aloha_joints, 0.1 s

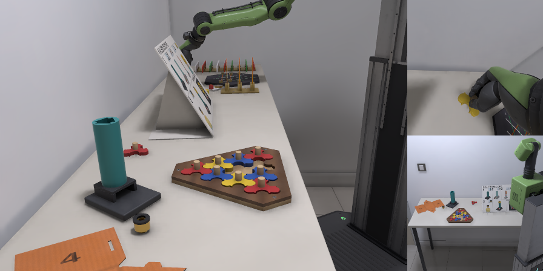R joints 14 39 63 -66 69, 466 -592 85, -1 -6 -100, 25 -97 6, 5, tips 15 36 125, 24 55 126, 6 57 125, -11 42 57. Torso joints 854. Base. Camera 1015 789 344, -38 -86 -35, -91 42 -4
[0.250, 0.686, 1.106, -1.152, 1.200, 0.05, 0.015, 0.036, 0.125, 0.024, 0.055, 0.126, 0.006, 0.057, 0.125, -0.011, 0.042, 0.057, 0.854, 0.000, 0.000, 0.000]

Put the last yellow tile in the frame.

[0.096, 0.704, 1.375, -1.220, 1.214, 0.00, 0.015, 0.044, 0.122, 0.023, 0.051, 0.124, 0.007, 0.053, 0.123, -0.011, 0.043, 0.056, 0.854, 0.000, 0.000, 0.000]
